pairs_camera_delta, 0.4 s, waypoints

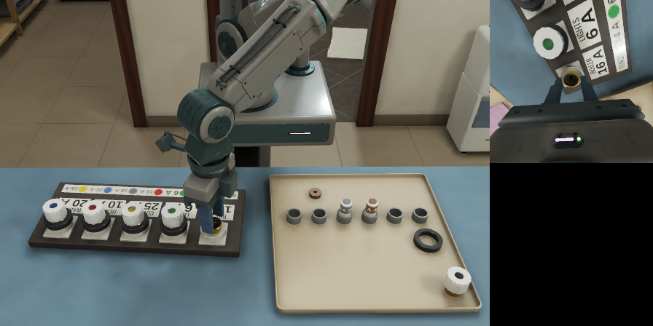R -59 101 889, 1 78 63, 38 -58 72, 36. Base. Camera 710, -1 -77 -64

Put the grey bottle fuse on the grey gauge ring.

position x=+2 y=-7 z=-5 rotation rx=+0.0 ry=-1.5 rz=-1.3 grip=-1
